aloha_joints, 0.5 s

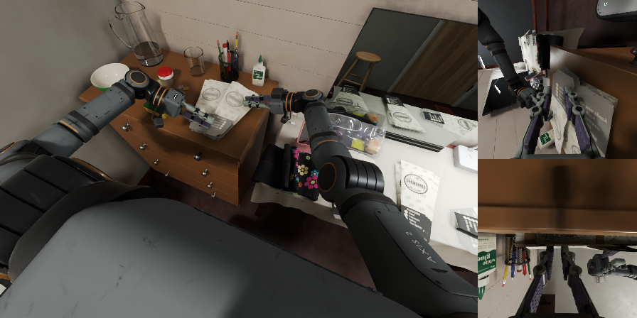R joints 54 -20 22 62 -69 -96, 609 203 37, 0 94 -34, -100 0 0, 14. L joints -7 63 95 123 -75 2, 442 292 57, 15 -85 -50, -8 49 -87, 22. Torso joints 628. Camera 113 28 544, 43 19 -88, 40 -92 0
[-0.122, 1.103, 1.653, 2.146, -1.308, 0.044, 0.21, 0.946, -0.343, 0.387, 1.075, -1.199, -1.671, 0.13, 0.628]

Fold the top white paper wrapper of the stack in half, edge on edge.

[-0.119, 1.075, 1.629, 2.123, -1.327, 0.028, 0.21, 0.950, -0.343, 0.377, 1.073, -1.196, -1.673, 0.13, 0.628]
